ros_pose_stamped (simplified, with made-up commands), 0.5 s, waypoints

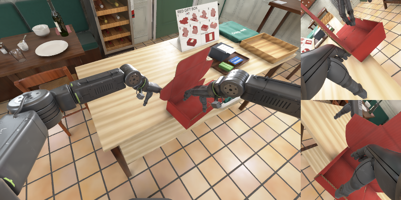R 508 -195 931, -2 -2 -100, 70 72 -3, 81, tips 12 -10 103, 18 88 105, 3 89 106, -11 90 102, -23 87 86. L 554 -20 900, -6 -1 -100, -45 89 1, 81, tips 12 11 103, 18 -89 104, 3 -89 105, -11 -90 102, -24 -88 86. Base. Head 0 50. Camera 131 -2 1417, 64 0 -77, 0 -100 0
right_pose: {position: {x: 0.5078, y: -0.1946, z: 0.9307}, orientation: {x: -0.377, y: -0.926, z: 0.014, w: 0.004}}
right_gripper: {position: 0.0806}
right_thumb: {thumb_x: 0.0125, thumb_y: -0.0103, thumb_z: 0.1030}
right_index: {index_x: 0.0176, index_y: 0.0880, index_z: 0.1046}
right_middle: {middle_x: 0.0035, middle_y: 0.0894, middle_z: 0.1055}
right_ring: {ring_x: -0.0105, ring_y: 0.0902, ring_z: 0.1020}
right_little: {little_x: -0.0232, little_y: 0.0868, little_z: 0.0863}
left_pose: {position: {x: 0.5538, y: -0.0198, z: 0.8996}, orientation: {x: 0.230, y: -0.973, z: 0.001, w: 0.029}}
left_gripper: {position: 0.0806}
left_thumb: {thumb_x: 0.0125, thumb_y: 0.0109, thumb_z: 0.1031}
left_index: {index_x: 0.0178, index_y: -0.0894, index_z: 0.1041}
left_middle: {middle_x: 0.0032, middle_y: -0.0895, middle_z: 0.1054}
left_ring: {ring_x: -0.0106, ring_y: -0.0900, ring_z: 0.1023}
left_little: {little_x: -0.0237, little_y: -0.0876, little_z: 0.0859}
base: {forward: 0.0000, left: 0.0000, turn_left: 0.000}
head: {pan: -0.001, tilt: 0.878}

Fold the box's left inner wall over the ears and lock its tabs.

right_pose: {position: {x: 0.5234, y: -0.2296, z: 0.8940}, orientation: {x: -0.431, y: -0.883, z: -0.167, w: -0.083}}
right_thumb: {thumb_x: 0.0118, thumb_y: -0.0097, thumb_z: 0.1034}
right_index: {index_x: 0.0177, index_y: 0.0894, index_z: 0.1039}
right_middle: {middle_x: 0.0035, middle_y: 0.0896, middle_z: 0.1055}
right_ring: {ring_x: -0.0109, ring_y: 0.0897, ring_z: 0.1023}
right_little: {little_x: -0.0231, little_y: 0.0877, little_z: 0.0860}
left_pose: {position: {x: 0.5182, y: 0.0408, z: 0.9016}, orientation: {x: 0.238, y: -0.971, z: -0.010, w: 0.005}}
left_gripper: {position: 0.0803}
left_thumb: {thumb_x: 0.0124, thumb_y: 0.0108, thumb_z: 0.1031}
left_index: {index_x: 0.0179, index_y: -0.0894, index_z: 0.1045}
left_middle: {middle_x: 0.0033, middle_y: -0.0899, middle_z: 0.1048}
left_ring: {ring_x: -0.0106, ring_y: -0.0903, ring_z: 0.1023}
left_little: {little_x: -0.0237, little_y: -0.0870, little_z: 0.0861}
base: {forward: -0.0002, left: 0.0001, turn_left: 0.000}
